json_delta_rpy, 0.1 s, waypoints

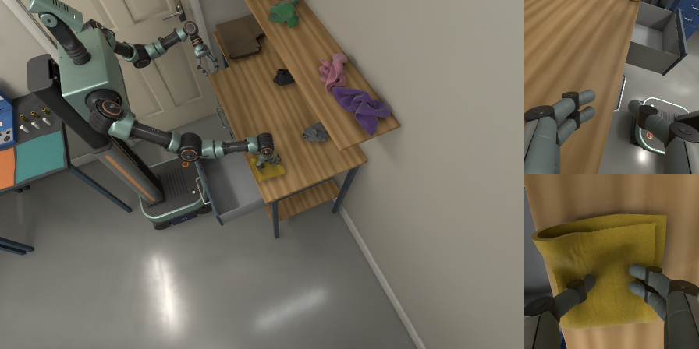R 618 -411 828, 4 8 -100, 100 0 4, 40, tips 0 -28 145, 12 29 147, -12 29 146. L 521 222 910, 10 -72 -68, -96 -24 12, 40, tips 0 29 145, 12 -28 146, -12 -28 146. Base. Camera 417 -1085 2148, 10 43 -90, 93 -35 -6

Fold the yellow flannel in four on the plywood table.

{"right": {"position": {"x": -19.7, "y": 0.1, "z": -3.0}, "rotation": {"roll": 0.2, "pitch": 0.5, "yaw": 0.0}, "grip": 0.33, "thumb": {"thumb_x": 0.0, "thumb_y": -3.2, "thumb_z": 0.8}, "index": {"index_x": 0.0, "index_y": -1.2, "index_z": 0.1}, "middle": {"middle_x": 0.0, "middle_y": -1.1, "middle_z": 0.0}}, "left": {"position": {"x": 0.4, "y": 0.0, "z": -0.2}, "thumb": {"thumb_x": 0.0, "thumb_y": -0.1, "thumb_z": 0.0}, "index": {"index_x": 0.0, "index_y": -0.1, "index_z": -0.1}, "middle": {"middle_x": 0.0, "middle_y": -0.1, "middle_z": -0.1}}, "base": {"forward": 0.7, "left": 0.0, "turn_left": 0.0}}
